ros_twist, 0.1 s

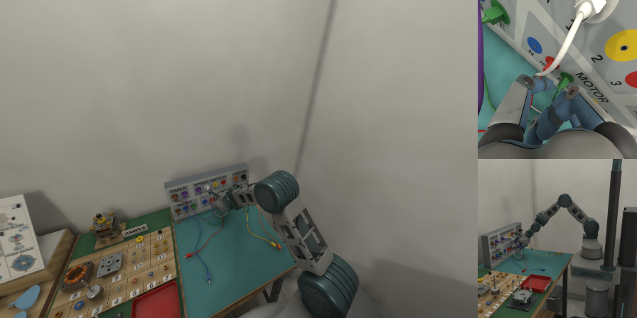R 674 -56 77, 71 2 -71, 3 -100 0, 21, tips 0 -22 158, -23 0 94, 0 18 158, 17 0 122. Base. Camera 22 126 760, 79 -35 -51, -41 -91 0

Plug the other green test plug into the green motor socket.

twist: {linear: {x: 0.000, y: 0.000, z: 0.000}, angular: {x: 0.00, y: 0.00, z: 0.00}}
gripper: {position: 0.008}
thumb: {thumb_x: 0.000, thumb_y: 0.111, thumb_z: -0.010}
index: {index_x: 0.000, index_y: 0.000, index_z: 0.000}
middle: {middle_x: 0.000, middle_y: -0.089, middle_z: -0.010}
ring: {ring_x: 0.000, ring_y: 0.000, ring_z: 0.000}
cmd_vel: {linear: {x: 0.000, y: 0.000}, angular: {z: 0.00}}
